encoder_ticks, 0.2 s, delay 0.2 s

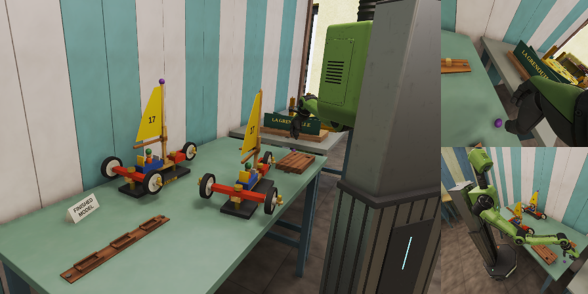R joints 43 12 57 -64 14, 702 -296 93, -1 0 -100, 94 -33 -1, 38, tips 15 20 124, 24 73 125, 6 74 126, -10 40 66. Torso joints 690. Base. Camera -535 610 493, 89 -35 -31, -36 -93 3
2535,2181,2693,1317,2209,38,15,20,124,24,73,125,6,74,126,-10,40,66,690,0,0,2048

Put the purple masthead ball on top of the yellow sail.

2520,2176,2656,1369,2209,38,15,20,124,24,73,125,6,74,125,-10,40,65,690,0,0,2048
